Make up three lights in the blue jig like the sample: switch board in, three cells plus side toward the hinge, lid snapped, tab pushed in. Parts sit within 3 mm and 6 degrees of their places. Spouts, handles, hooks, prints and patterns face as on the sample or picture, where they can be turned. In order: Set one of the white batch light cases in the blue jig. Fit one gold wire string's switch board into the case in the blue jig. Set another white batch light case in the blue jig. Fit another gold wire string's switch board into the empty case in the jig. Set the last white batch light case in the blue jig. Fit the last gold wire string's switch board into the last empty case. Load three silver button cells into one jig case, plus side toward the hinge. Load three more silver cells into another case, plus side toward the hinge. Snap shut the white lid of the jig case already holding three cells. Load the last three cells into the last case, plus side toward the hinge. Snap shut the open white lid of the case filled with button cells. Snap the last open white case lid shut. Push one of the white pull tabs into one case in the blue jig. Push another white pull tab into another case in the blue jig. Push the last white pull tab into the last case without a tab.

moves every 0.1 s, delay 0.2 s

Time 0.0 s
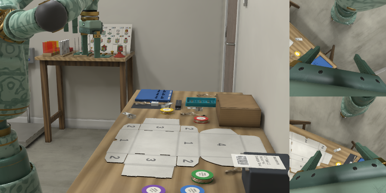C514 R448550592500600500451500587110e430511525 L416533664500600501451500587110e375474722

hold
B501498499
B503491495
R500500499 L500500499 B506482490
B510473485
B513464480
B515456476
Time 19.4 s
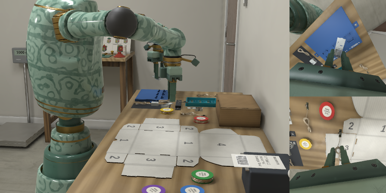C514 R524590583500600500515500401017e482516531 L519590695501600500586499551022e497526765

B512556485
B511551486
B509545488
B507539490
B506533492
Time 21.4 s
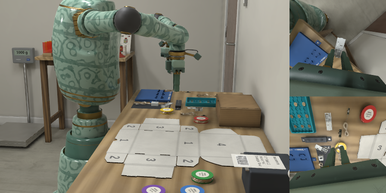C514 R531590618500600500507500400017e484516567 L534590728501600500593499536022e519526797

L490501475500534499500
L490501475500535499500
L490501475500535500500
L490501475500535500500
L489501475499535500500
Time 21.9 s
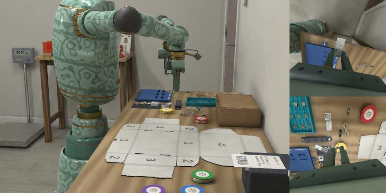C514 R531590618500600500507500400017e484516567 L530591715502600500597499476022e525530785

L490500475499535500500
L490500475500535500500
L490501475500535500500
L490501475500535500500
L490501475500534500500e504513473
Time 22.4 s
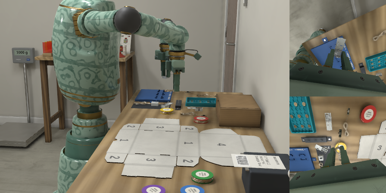C514 R531590618500600500507500400017e484516567 L525591702501600500562499422022e530534772

L490502475499534500500
L490506475499534500500
L491512477500532500500
L493521484500523500500
L496527490499513499500
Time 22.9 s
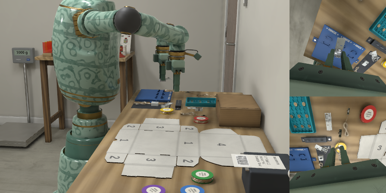C514 R531590618500600500507500400017e484516567 L520593688500600500504500400022e531541758

L498522496499506499500
L499512499
L500504500
hold
hold
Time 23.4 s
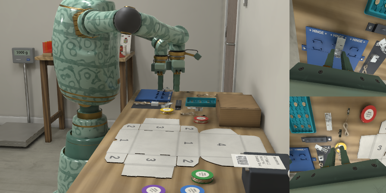C514 R531590618500600500507500400017e484516567 L518603685500600500486500401022e529549755

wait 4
L499501503
L499502505500499501500
L499505505
L499507503
L500509501
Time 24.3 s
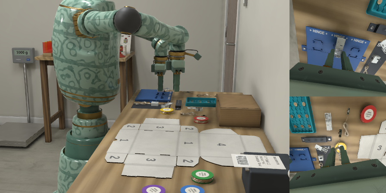C514 R531590618500600500507500400017e484516567 L518604686499600500487500401022e528550757

L500508500
L499506500
hold
hold
L500501500500500500510
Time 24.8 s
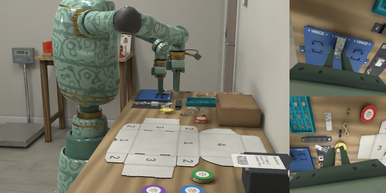C514 R531590618500600500507500400017e484516567 L518608686499600500487500401022e527552757

L500501500500500500508
hold
hold
R499499501
R498500505
R496500512 L500498500
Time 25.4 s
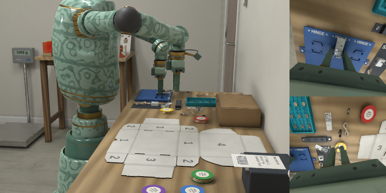C514 R531590618500600500507500400017e484516567 L518608686500600500487500401032e527552757

R491501526500499499500 L501490500
R485502540500499498500 L506480501500499500500
R482502550 L519475502500497500500e505484502
R481502553500499498500 L534478502500495500500
R481503553500499498500 L547487502500494500500
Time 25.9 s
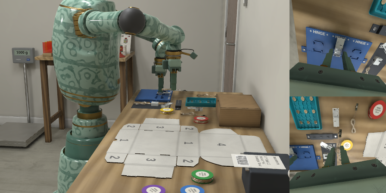C514 R527590631502600499507499400017e492517573 L520603686500600500488500401030e529548758

R481503553 L553495502500493499500
R481502553500500498500 L556498503500492499500
R481502554500499498500 L556499503500492499500
R481502553501499498500 L557500502499492499500
R481504552501499498500 L556502502499492499500
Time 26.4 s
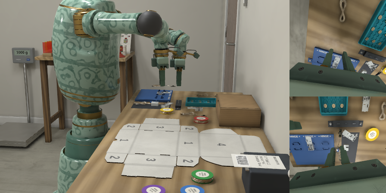C514 R517592660505600498508498400017e508521594 L547598688499600501501501400030e530544757

R482510551 L552512502500493498500
R484516547500499499500 L545521502500494498500
R488522534 L529521501500496498500
R493525519 L513515500500498499500
R497518507501500499500 L504507499500499499500
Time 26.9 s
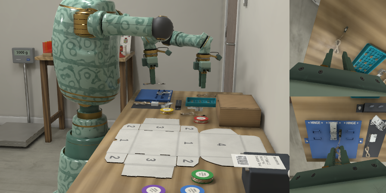C514 R508597686508600498510497401017e516528619 L573604690499600501513501401030e530546746

R499507502 L501502500
hold
hold
hold
hold
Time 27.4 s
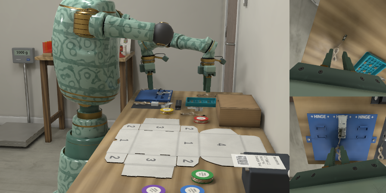C514 R507604689509600499510498401017e516532622 L575607690500600501514501401030e529547745

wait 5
L499499499
hold
hold
L500499500
hold
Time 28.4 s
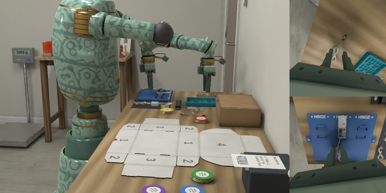C514 R507604689509600499510498401017e516531622 L575607690500600501514501401030e529547745

hold
R499503499
R499505499500499500500
R499506499
R499505500
R499503500
R499502500
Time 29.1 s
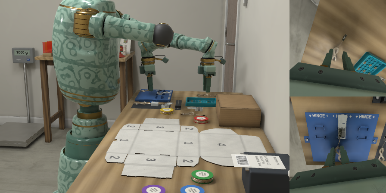C514 R506606689509600499511498401017e516533621 L575607690500600501514501401030e529547745

R499501501
R500501501500499500500
R500501501500498501500
R499501500500498502500
R499501500500498502500
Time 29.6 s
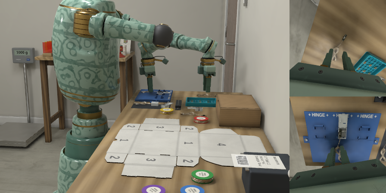C514 R506607689508600499512498401017e516534622 L575607690500600501514501401030e529547745

R500502500
R500503501500499501500
R500504502
R500505502501500501500
R500506501501500502500
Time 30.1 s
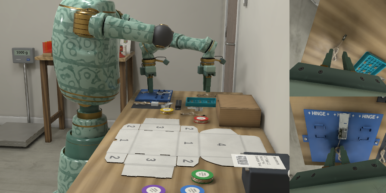C514 R506608689505600499515498401017e516534622 L575607690500600501514501401030e529547745

R500506501
R500506500
hold
hold
R500506501
hold
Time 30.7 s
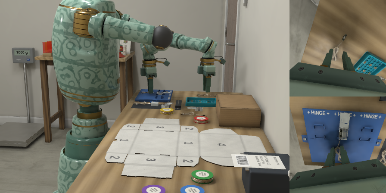C514 R506609689504600499515499401017e516535621 L575607690500600501514501401030e529547745

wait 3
R499503500
R499501500
hold
R499500500500500500512
hold
hold
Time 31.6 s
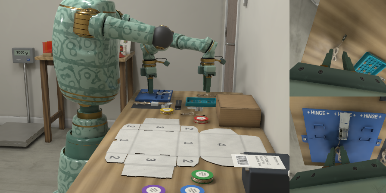C514 R506609689504600499515499401017e516535621 L575607690500600501514501401030e529547745

hold
R500498500
R500490499
R501482495500498500500
R504476483499493500500
R508476469499488501503
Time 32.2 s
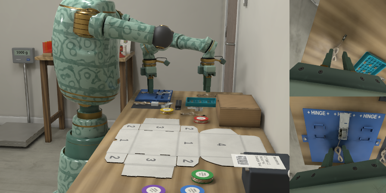C514 R506606689504600500515499401029e516532620 L575607690500600501514501401030e529547745

R512484457500484501500
R514494450500481501500
R515500446499480501500
R515500446499479501500
R515501446499479501500
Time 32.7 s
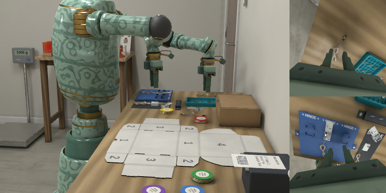C514 R512598669503600500541499409032e510522597 L575607690500600501514501401030e529547745

R514503447499479502500
R513513452500482502500
R511521460500485501500
R507518475499490500500e492502491
R503509489499495500500
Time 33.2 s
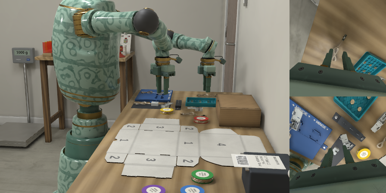C514 R520602642500600500570500428032e497519578 L575607690500600501514501401030e529547745

hold
hold
hold
hold
hold
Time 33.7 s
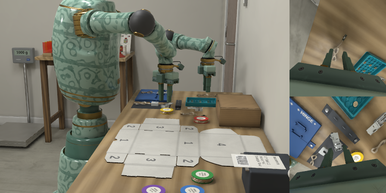C514 R521606637500600500575500433032e496519578 L575607690500600501514501401030e529547745

R500502501500500499500
R500505501
R499509501
R500511500
R500509500
R500505500
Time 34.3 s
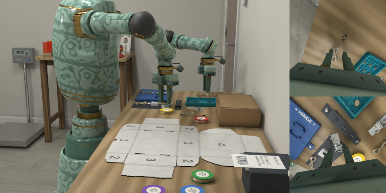C514 R521609637500600500575499434032e497521578 L575607690500600501514501401030e529547745

hold
R499500500500500500484
hold
hold
hold
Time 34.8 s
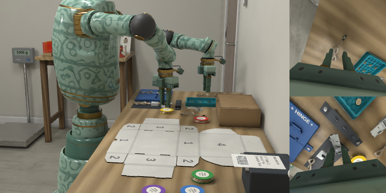C514 R521611637500600500575499434022e497522578 L575607690500600501514501401030e529547745

R500499500500500500492
R500494501
R499486503500501500500
R499473513500506500500
R499465525500511500500
R499472540500517500500
R499484550500522500500
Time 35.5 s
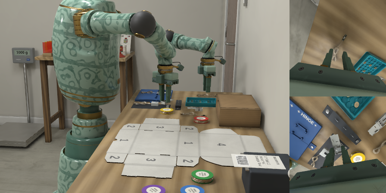C514 R521603641501600500571499429022e499517580 L575607690500600501514501401030e529547745

R499494555500525500500
R499498557501525500500
R499499557501525500500
R499499557501525500500
R498501556501525499500
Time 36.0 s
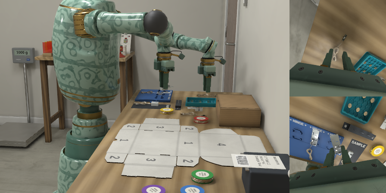C514 R521597668500600499536500407022e512521603 L575607690500600501514501401030e529547745

R499504555501524499500
R499513550500522500500
R499522541500518500500
R499519525501511499500
R500510511501505499500
